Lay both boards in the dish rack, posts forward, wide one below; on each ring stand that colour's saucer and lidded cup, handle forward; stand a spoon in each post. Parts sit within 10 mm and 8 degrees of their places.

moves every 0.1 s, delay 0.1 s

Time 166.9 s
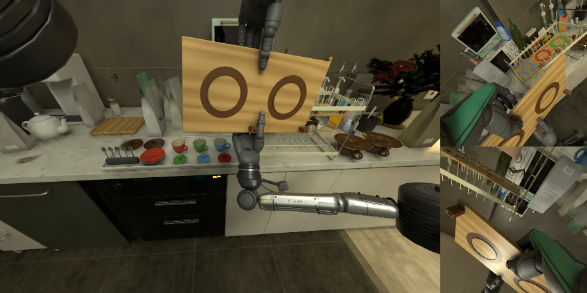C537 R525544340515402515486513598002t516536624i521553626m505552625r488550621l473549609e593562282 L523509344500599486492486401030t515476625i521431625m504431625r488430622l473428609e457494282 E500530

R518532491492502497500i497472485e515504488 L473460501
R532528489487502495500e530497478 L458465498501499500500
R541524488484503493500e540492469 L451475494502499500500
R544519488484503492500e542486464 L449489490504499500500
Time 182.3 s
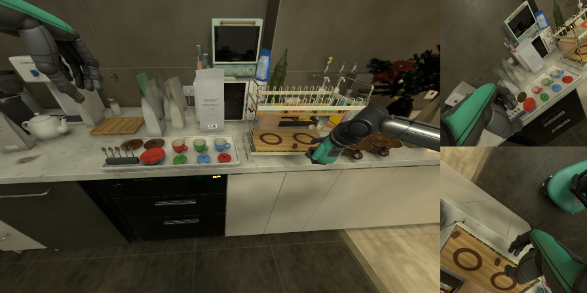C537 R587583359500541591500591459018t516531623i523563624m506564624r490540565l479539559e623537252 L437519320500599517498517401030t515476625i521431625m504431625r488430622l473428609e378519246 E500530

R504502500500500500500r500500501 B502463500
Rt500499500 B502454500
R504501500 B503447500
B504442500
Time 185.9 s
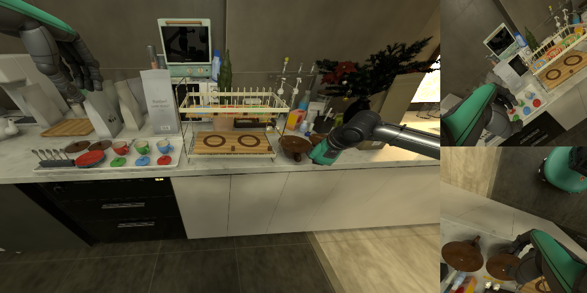C537 R594586360526535590483593468024t515528624i524566625m506566625r490540566l479539560e621539253 L437519320500599517498517402030t515476625i521431625m504431625r488430622l473428609e376519246 E500530

R513504501509523506500e499508502
R514503500511524507500e500510500
R514504499513525508500e499510501
R513503500515526510500e499508501
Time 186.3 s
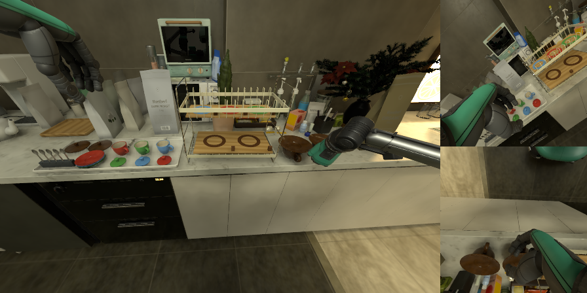C537 R600587360551528582469594488024t515528624i524566625m506566625r490540566l479539560e621542254 L437519320500599517498517401030t515476625i521431625m504431625r488430622l473428609e376519246 E500530

R512503500517526511500e500508499
R512504499518526512500e499510500
R511503499520526513500e499510500
R509503499522526514500e499509500
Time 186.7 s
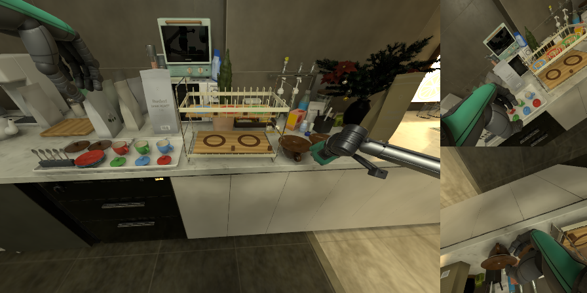C537 R606588359574520564457588522024t515528624i524566625m506566625r490540566l479539560e620545254 L437519320500599517498517401030t515476625i521431625m504431625r488430622l473428609e376519246 E500530

R508504499523525515500e499509500
R507503500525523516500e499511498
R506502500527522517500e499512497
R505502500528521518500e499512497
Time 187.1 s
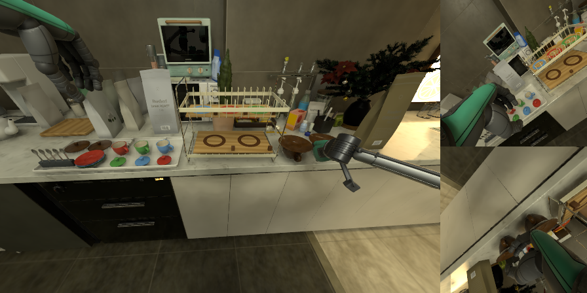C537 R610589358588520542456565562024t515528624i524566625m506566625r490540566l479539560e620549254 L437519320500599517498517402030t515476625i521431625m504431625r488430622l473428609e376519246 E500530

R503502501529519518500
R503501502529517519500
R502500503530515519500
R501498503530513520500
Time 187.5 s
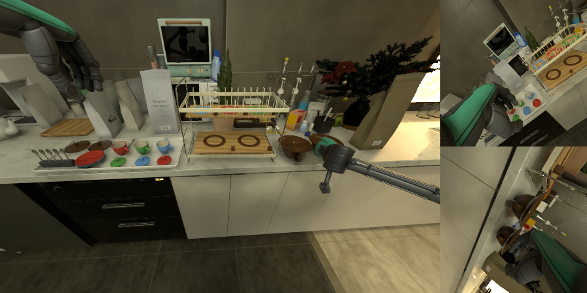C537 R612590358591530527465524591024t515528624i524566625m506566625r490540566l479539560e620554253 L437519320500599517498517401030t515476625i521431625m504431625r488430622l473428609e376519246 E500530

R499498503530511520500
R499497503530509520500e499512495
R498497503530507519500
R498495503529505518500
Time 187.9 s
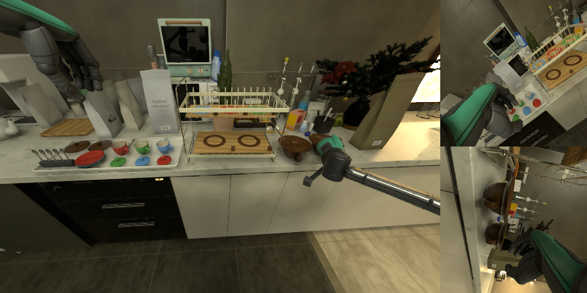C537 R612590359586543528480477595024t515528624i524566625m506566625r490540566l479539560e619557251 L437519320500599517498517402030t515476625i521431625m504431625r488430622l473428609e376519246 E500530

R497493503528503518500
R497493502526502518500
R497493501525501517500
R496493500524500515500e499510494
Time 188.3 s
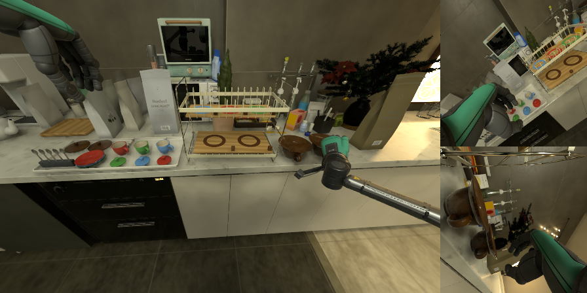C537 R610588361575550542496439579024t515528624i524566625m506566625r490540566l479539560e619560249 L437519320500599517498517401030t515476625i521431625m504431625r488430622l473428609e376519246 E500530

R496493500522498514500e499510494
R496493500520498513500
R497492499518497512500
R496493499516497510500
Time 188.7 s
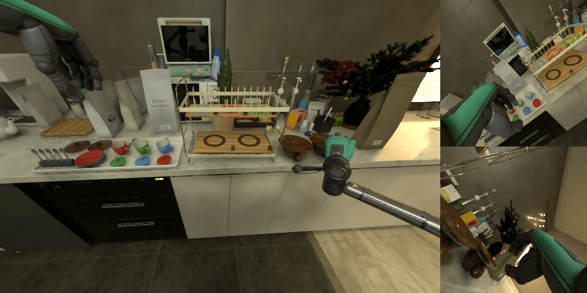C537 R608584362563548561511417554024t515528624i524566625m506566625r490540566l479539560e619564247 L437518320500599517498517401030t515476625i521431625m504431625r488430622l473428609e376519246 E500530

R497494498514497509500
R497494499512497508500
R498495499509498506500
R498496499507498505500
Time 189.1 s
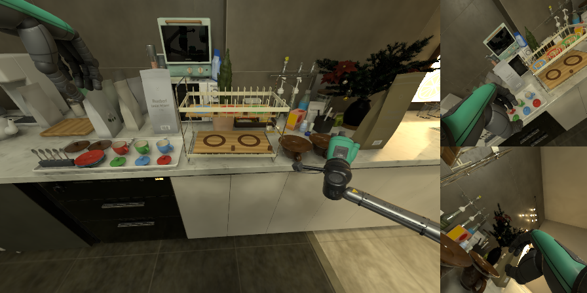C537 R607582361555544571519410540024t515528624i524566625m506566625r490540566l479539560e619565246 L437518320500599517498517402030t515476625i521431625m504431625r488430622l473428609e376519246 E500530

R498498499505499503500
R499498499503499502500
hold
hold
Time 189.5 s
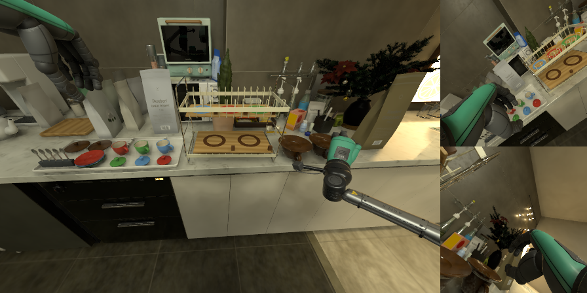C537 R606581361552541575523409534024t515528624i524566625m506566625r490540566l479539560e619565245 L437518320500599517498517401030t515476625i521431625m504431625r488430622l473428609e376519246 E500530

hold
R500501500
hold
hold
hold
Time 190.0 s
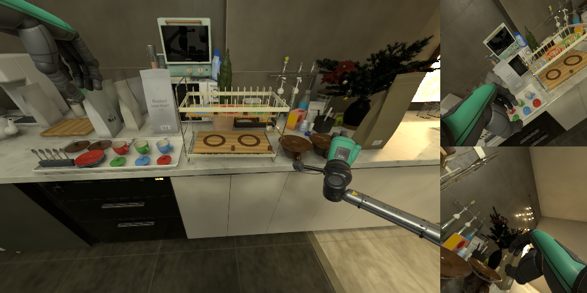C537 R606581361551541575523409534024t515528624i524566625m506566625r490540566l479539560e619565245 L437518320500599517498517401030t515476625i521431625m504431625r488430622l473428609e376519246 E500530

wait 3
R504510509501500499500t500502500
R510520519t501508498i500497499m500497499r500500498l500500499
R514529526502500499500t500502500i500499500m500499500r500500499l500501500
R516530528502500499500t500508498i500497499m500496499r500500498l500501499
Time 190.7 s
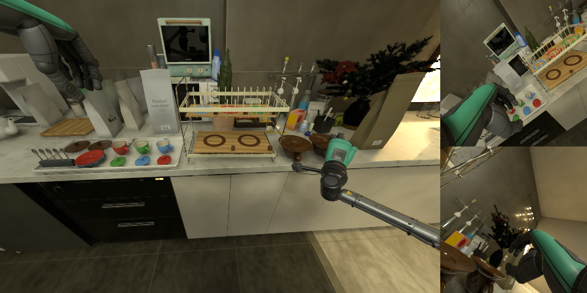C537 R608586366552540576522408533018t516532623i524565624m506565624r490540565l479539559e617568247 L437518320500599517498517402030t515476625i521431625m504431625r488430622l473428609e376519246 E500530

R515529527t499496501i500501501m500501501r500500501l500500501
R515524525501500499500
R513517522
R512510519
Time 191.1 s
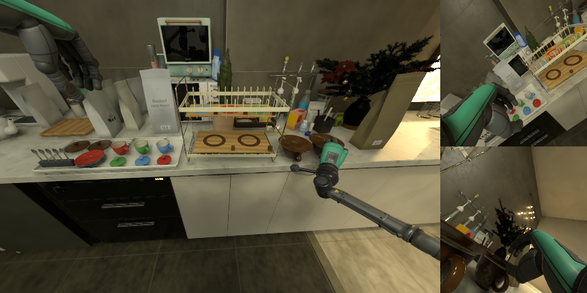C537 R615597377552538576521407531020t515530624i524565625m506565625r490540566l479539560e610575254 L437518320500599517498517402030t515476625i521431625m504431625r488430622l473428609e376519246 E500530

R511506516
R510505514
R506503509
hold
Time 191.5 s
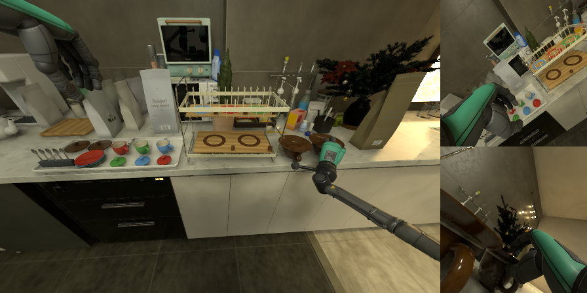C537 R619600383552537577521407531022t515529624i524565625m506565625r490540566l479539560e605577259 L437518320500599517498517402030t515476625i521431625m504431625r488430622l473428609e376519246 E500530

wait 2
Rt501500500
Rt501505500i500495500m500495500
hold
Rt500499500i500494500m500495500
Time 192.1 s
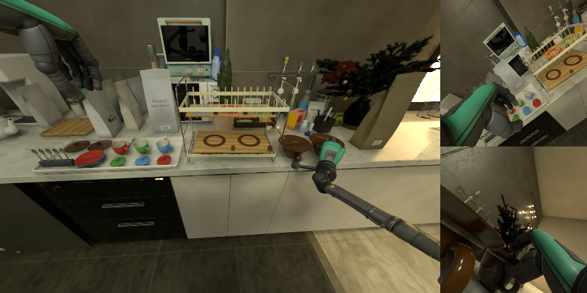C537 R619600383552537577521407531020t515529624i524564626m506564625r490540566l479539560e605577260 L437518320500599517498517401030t515476625i521431625m504431625r488430622l473428609e376519246 E500530

Rt500498500i500494500m500495500
Ri500494500m500495500
Ri500494500m500495500
Ri500494500m500495500
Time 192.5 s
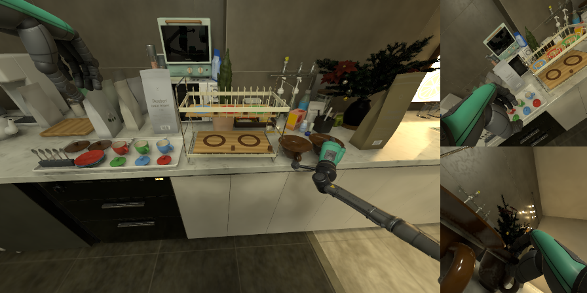C537 R619600383552537576521407531013t515529624i524557626m506557626r490540566l479539560e605577260 L437518320500599517498517402030t515476625i521431625m504431625r488430622l473428609e376519246 E500530

Rm500495500
Rt500508498i499496498m500497498l500500499
Rt500504500i500499499m500498500
hold
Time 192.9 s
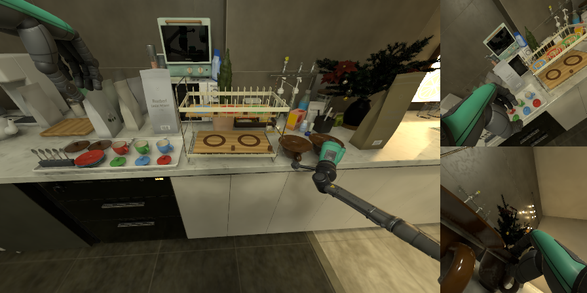C537 R619600383552537577521407531006t515530624i523550625m506551625r490540566l479539560e605577260 L437518320500599517498517401030t515476625i521431625m504431625r488430622l473428609e376519246 E500530

Rt501507498i499496499m500497499r500500499
Rt501509498i499495499r500500497l501501498
Rt501506498i499496499
Rt501508498i499495499m500497499r500500497l500500498
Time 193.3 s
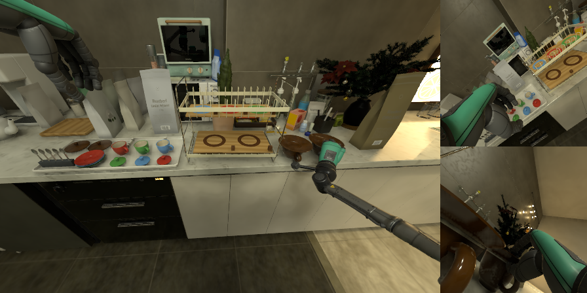C537 R619600383552538577521407531002t515532624i523549625m506550625r490540565l479539558e605577260 L437518320500599517498517401030t515476625i521431625m504431625r488430622l473428609e376519246 E500530

Rt501510497i499495498m500496498r500501498l500500498
Rt501512497i498494498r500501498l500500498
Rt501514496m499496498r500501498
Rt501515496l500501498
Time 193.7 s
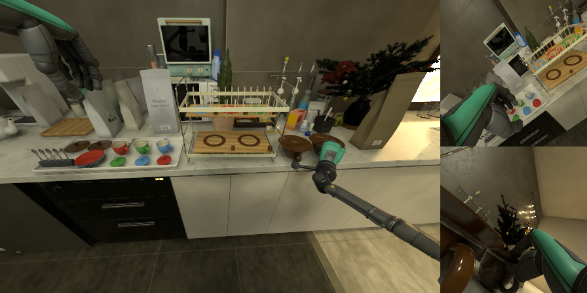C537 R619600383552537577521407531001t515532624i523547625m507548624r490541562l479540556e605577260 L437518320500599517498517402030t515476625i521431625m504431625r488430622l473428609e376519246 E500530

Rt501516495i498494497m499495498r500501498
hold
Rt502517494i498492496m500494497
hold
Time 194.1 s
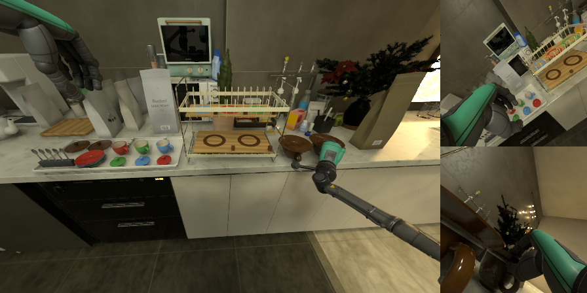C537 R619600383552537577521407531000t515533624i523548625m506549625r490542559l478541554e605577260 L437518320500599517498517401030t515476625i521431625m504431625r488430622l473428609e376519246 E500530

R500498500502500499500t502519493i498491496m499493496r500500498l500500499
R499497499504500497500
R499496499505500496500t502521493i496490496m499492496r499501498l500501498
R499495499505500496500t502522492
